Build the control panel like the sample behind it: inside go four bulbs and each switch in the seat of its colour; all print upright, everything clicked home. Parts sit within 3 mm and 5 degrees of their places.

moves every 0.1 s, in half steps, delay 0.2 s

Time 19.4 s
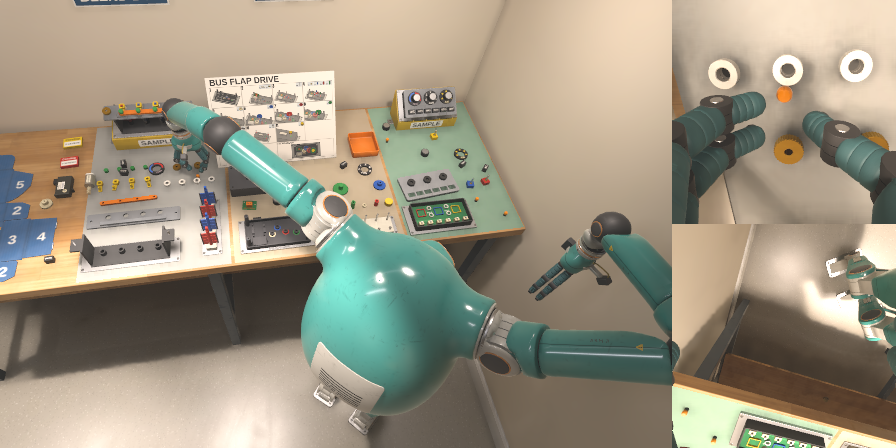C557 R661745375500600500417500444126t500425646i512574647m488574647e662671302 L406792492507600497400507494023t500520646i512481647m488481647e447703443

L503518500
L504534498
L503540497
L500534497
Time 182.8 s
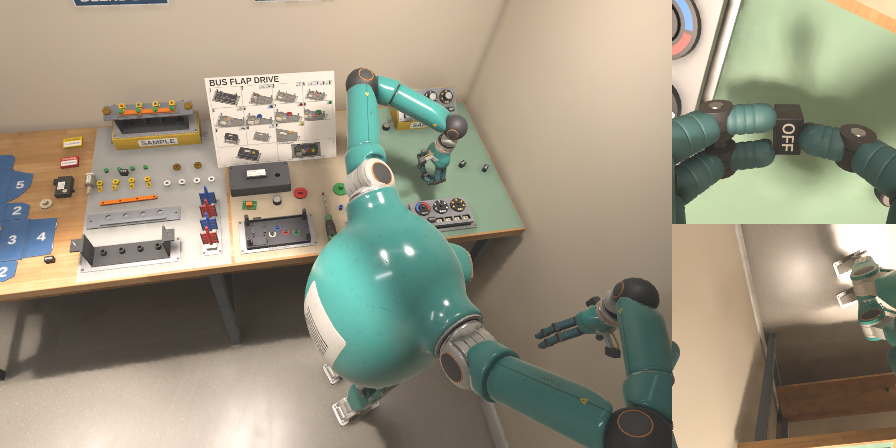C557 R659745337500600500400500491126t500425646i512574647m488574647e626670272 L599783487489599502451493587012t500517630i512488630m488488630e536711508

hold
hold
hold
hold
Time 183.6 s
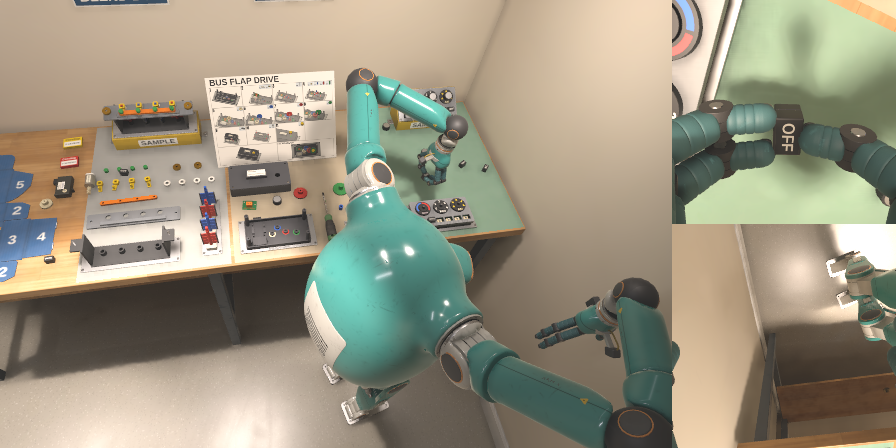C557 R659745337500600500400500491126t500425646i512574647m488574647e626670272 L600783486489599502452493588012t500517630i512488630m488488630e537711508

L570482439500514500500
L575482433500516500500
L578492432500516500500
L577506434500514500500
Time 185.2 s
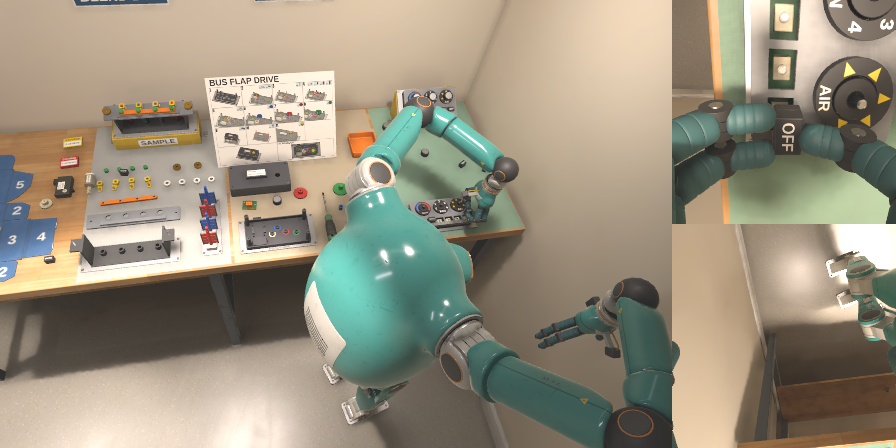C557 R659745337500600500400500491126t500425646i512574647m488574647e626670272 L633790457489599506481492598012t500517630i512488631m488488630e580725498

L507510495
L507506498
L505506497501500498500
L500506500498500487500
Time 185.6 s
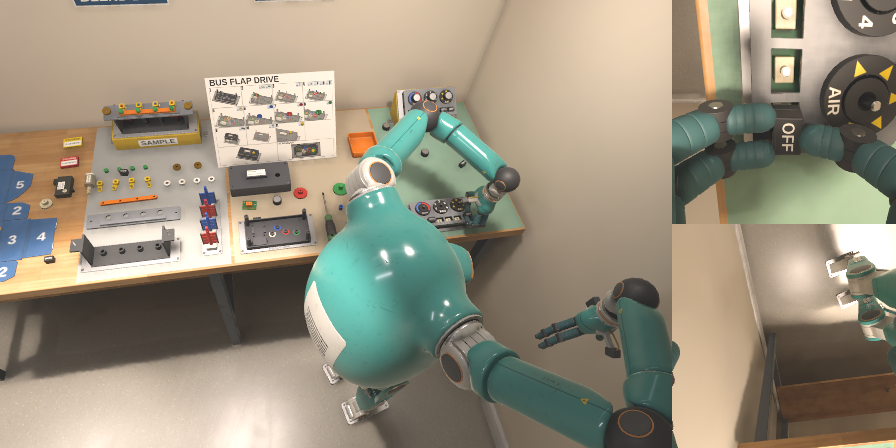C557 R659745336500600500400500491126t500425646i512574647m488574647e626670272 L634794456488598514484485597012t500517630i512488631m488488630e584726496

L496504502494502479500
L496502502496502483500
L499502502498500493500
hold
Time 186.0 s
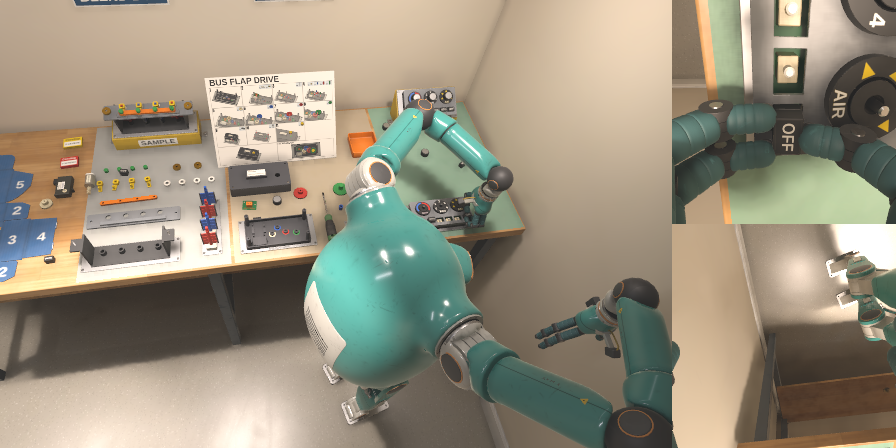C557 R659745337500600500400500491126t500425646i512574647m488574647e626670272 L634795457497599512483488598012t500517630i512488631m488488630e581727498

hold
Lt500496498m500503498
Lt500499499i500501499m500501499
Lt500501500i500499500m500499500
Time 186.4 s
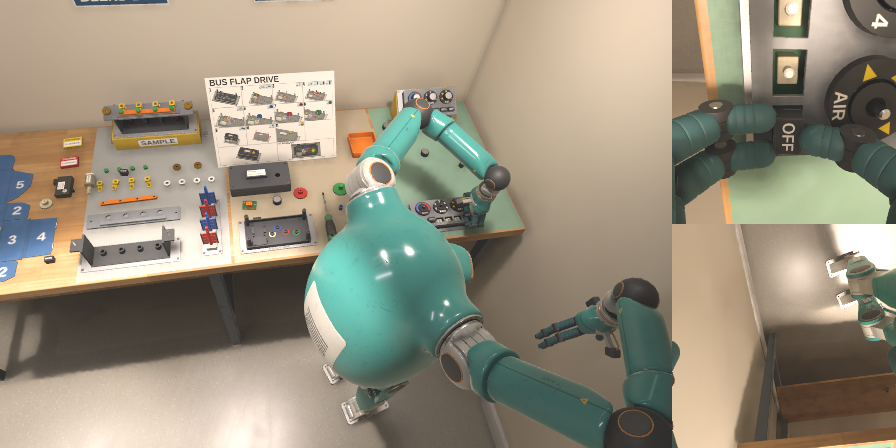C557 R659745337500600500400500491126t500425646i512574647m488574647e626670272 L634795457499599511483489598012t500517630i512488631m488488630e579727499

Lt500502500i500498500m500498500
Lt500503500i500496500m500497500
Li500497500
Li500497500m500497500
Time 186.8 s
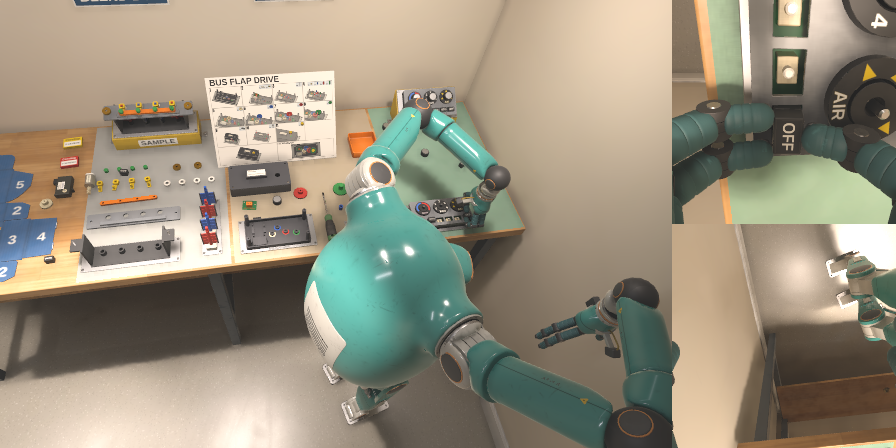C557 R659745337500600500400500491126t500425646i512574647m488574647e626670272 L634795457499599511483489598016t500519630i512486631m488486630e579727499

Lt500499500i500498500
L500498500
L500486497496500499500
L501476493491500498500
L503486484486500498500
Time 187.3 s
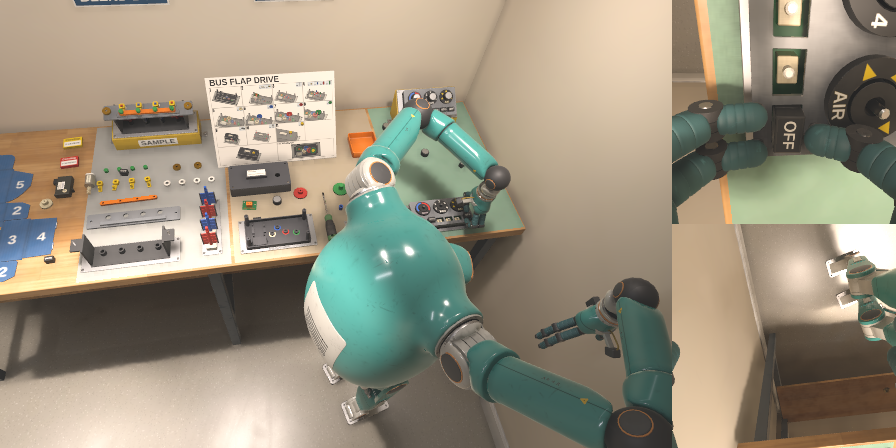C557 R659745337500600500400500491126t500425646i512574647m488574647e626670272 L634795457499599511483489598020t500520630i512483631m488483630e579727499

L502502479481500497500
L502514486487500497500
L500518494
L500520497
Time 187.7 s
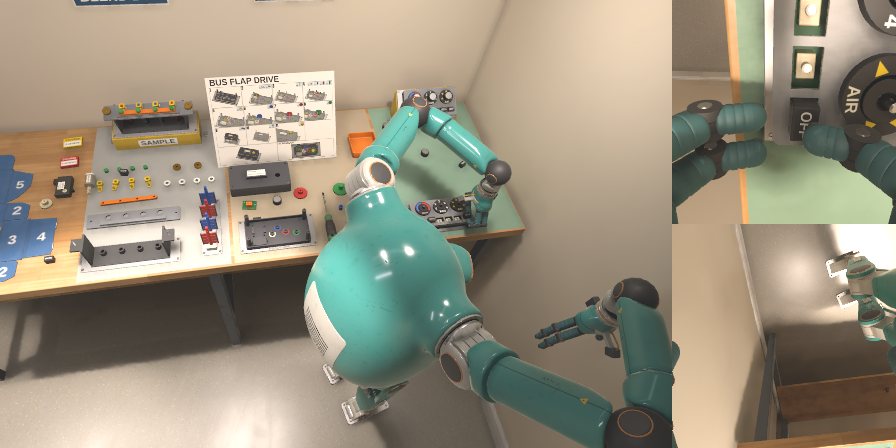C557 R659745336500600500400500491126t500425646i512574647m488574647e626670272 L634792453500600501483499598020t500519630i512483631m488483630e577727500

L500528497t500500501
L500532497
L500536494t500500504
L501534493
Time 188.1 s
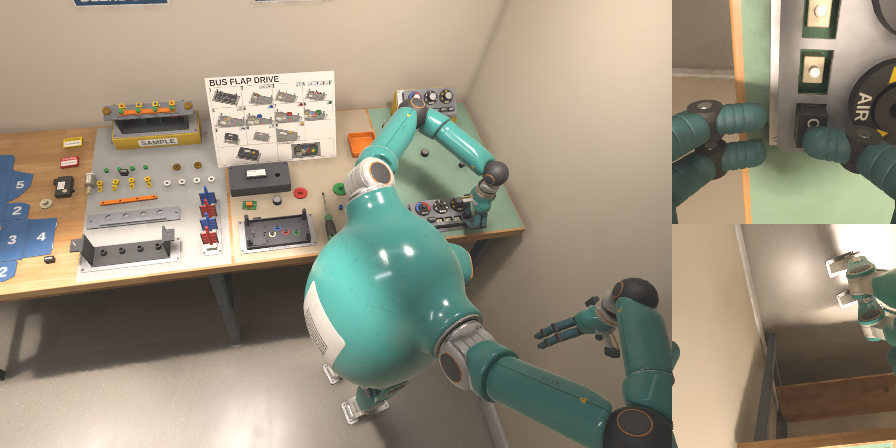C557 R659745336500600500400500491126t500425646i512574647m488574647e626670272 L634794453502600500482500598019t500518626i512482631m488483630e576728500

Lt500501508
Lt500502510
hold
L501528490t500503512
L501510490t500503512
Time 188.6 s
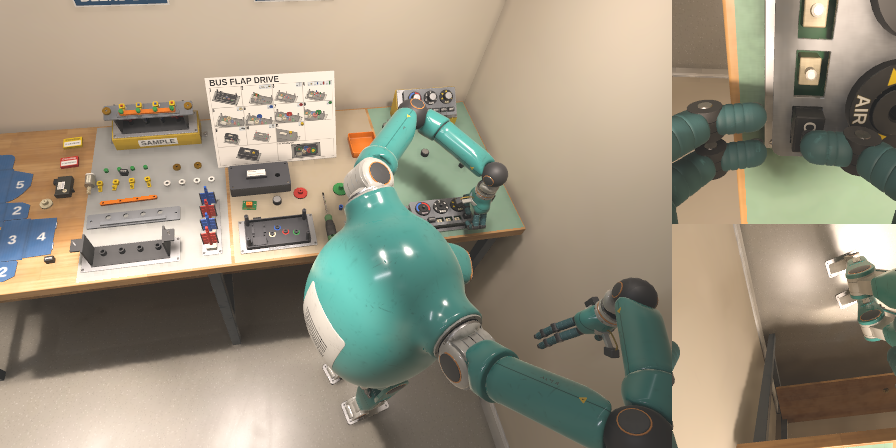C557 R659745336500600500400500491126t500425646i512574647m488574647e626670272 L634795454502600502482499598018t500517623i512482631m488483630e576728500

L501488496t500503513
L504466514496494502500t500503511
L506450539499486502500t500508507i500496500m500496500
L509458573500482500500t500505499
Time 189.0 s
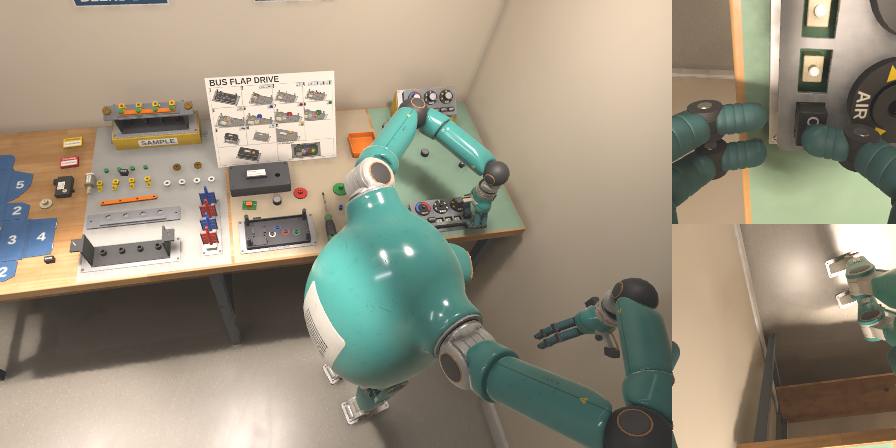C557 R659746336499600500400499491126t500425646i512574647m488574647e626671272 L634793453501600501482500598019t500518631i512482631m488483630e577727500

L510484600502480501500t500501493m500496500
L512504610502478501500
L513512611502478501500t500499495e474492509
L513518611503480500500
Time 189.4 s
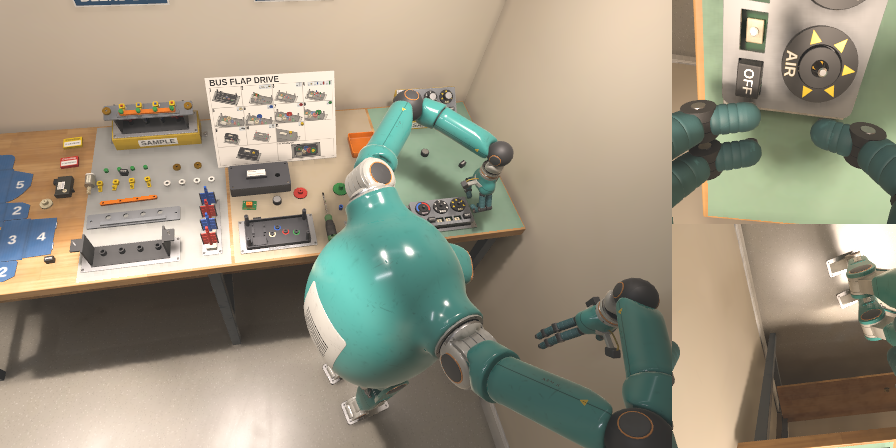C557 R659745336500600500400500491126t500425646i512574647m488574647e626671271 L636785467500600501470500595028t500524634i512479631m488479630e571723503

L513518608504480501500
L513522608503480503500
L515522607502480501500
L513520600503478500500
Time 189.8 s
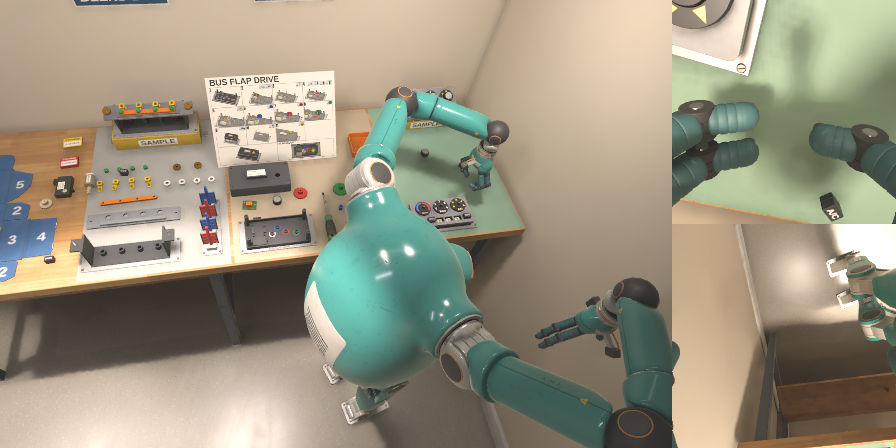C557 R659745336500600500400500491126t500425646i512574647m488574647e626670272 L639788492499600502455498589027t500523630i512479631m488478630e566722504

L510514590504478501500
L509508573504480501500
L507504553503482503500
L505502528502488501500
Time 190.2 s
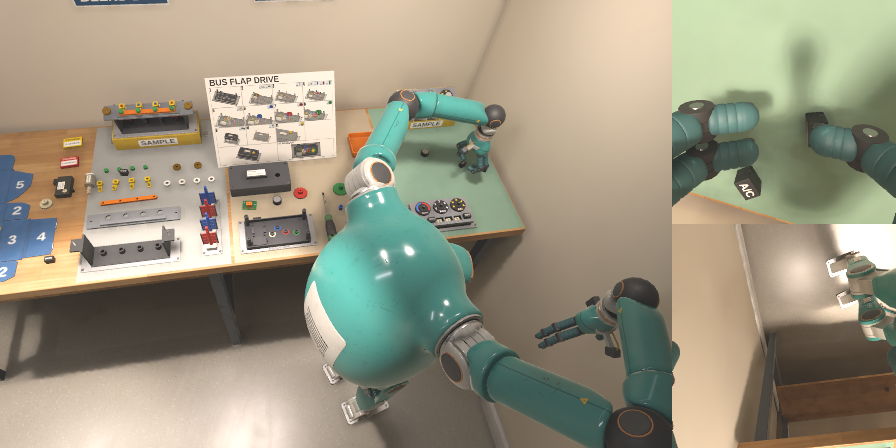C557 R659745337500600500400500491126t500425646i512574647m488574647e626670272 L641792513498600503442497581027t500523629i512479631m488478630e569725503

L501502508
hold
hold
hold
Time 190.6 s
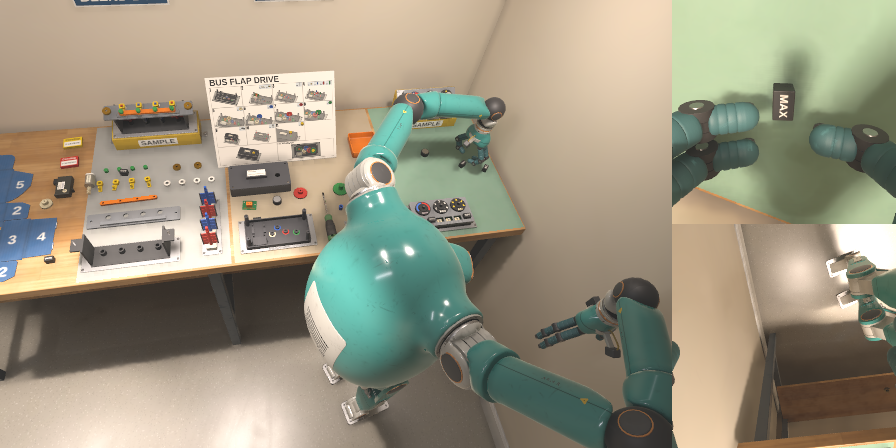C557 R659745337500600500400500491126t500425646i512574647m488574647e626670272 L642792521497600503435495576027t500523629i512479631m488478630e572726502

hold
L500502500
hold
L500502500
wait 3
L500516500
L502530501
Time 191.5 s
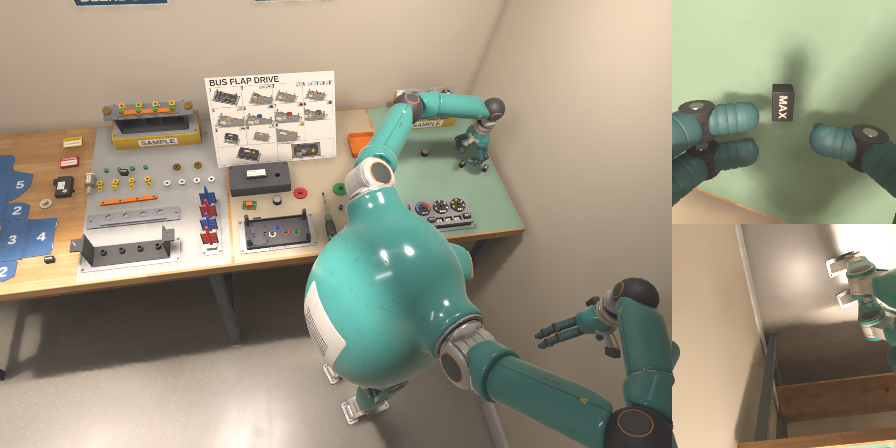C557 R659745337500600500400500491126t500425646i512574647m488574647e626670272 L642792521497600504435495576027t500523629i512479631m488478630e572726502

L502538501
L503536500
L500534500
L498526499
